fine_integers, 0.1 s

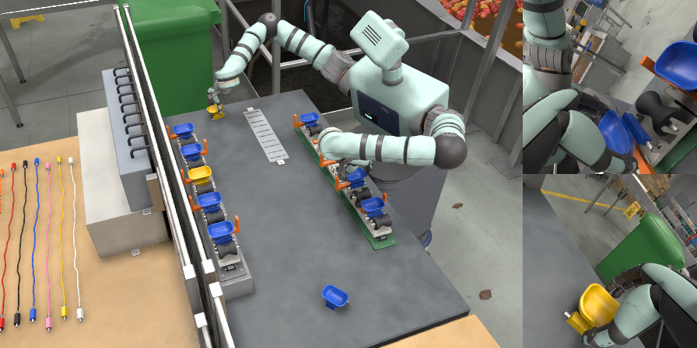R 503 -498 886, 0 0 -100, -7 -100 0, 57, tips 13 5 105, 18 74 105, 4 74 105. L 416 156 949, -9 -18 -98, 95 -30 -3, 56, tips 13 -4 104, 17 -72 105, 4 -73 105. Base. Camera 1245 803 1904, -43 -59 -68, -79 61 -2
50334,-49795,88599,31374,-1058,-55,5706,1263,457,10487,1768,7407,10517,377,7440,10549,41586,15625,94946,24482,18038,-2735,5581,1278,-406,10445,1745,-7185,10485,402,-7308,10506,0,0,0

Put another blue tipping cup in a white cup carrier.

50337,-49776,88610,31374,-1058,-66,5758,1276,387,10480,1761,7369,10513,381,7457,10551,41613,15575,94541,24733,18337,-3442,4112,1380,-2211,10352,1749,-6025,10441,431,-6630,10403,-9,-1,-1
